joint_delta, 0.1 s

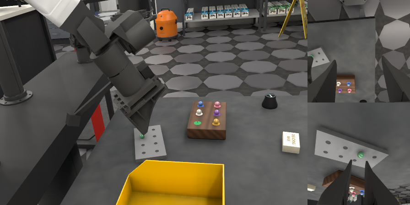R joints 31 3 136 12 90 0, 330 -140 38, 40 24 -89, -52 86 -1, 22. L joints 46 16 88 72 91 43, 269 44 167, 6 -4 -100, 5 100 -3, 75. Camera 452 -651 363, -15 88 -45, 99 11 -10

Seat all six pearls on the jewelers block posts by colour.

R500502500497500500500
